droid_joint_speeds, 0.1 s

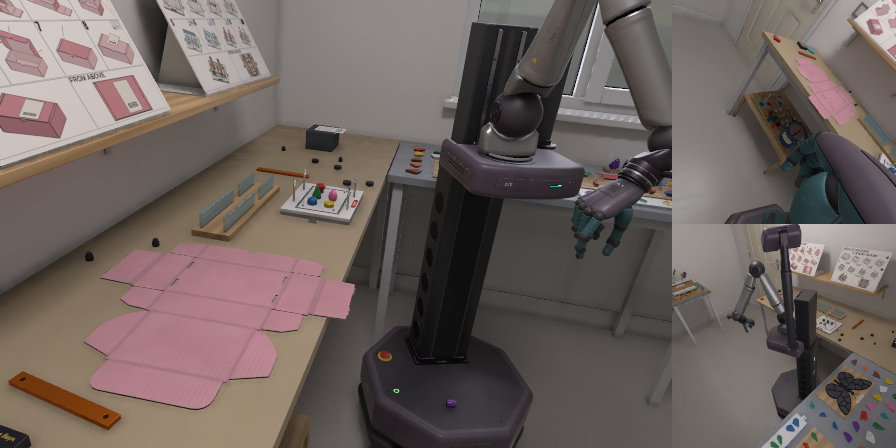R joints -2 28 26 122 124 -62 -33, 403 31 915, 0 0 -100, 16 -99 0, 30, tips 15 15 124, 15 78 126, 6 43 74, -10 40 66, -21 39 59. Torso joints 685. Base. Camera 1110 -585 1294, -90 15 -42, 13 99 7

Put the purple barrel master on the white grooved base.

[0.00, 0.00, 0.00, 0.00, 0.00, 0.00, 0.00, 0.68, 0.000, 0.000, 0.000, 0.000, 0.000, 0.000, 0.000, 0.000, 0.000, 0.000, 0.000, 0.000, 0.000, 0.000, 0.000, 0.000, 0.000, 0.000, 0.09]
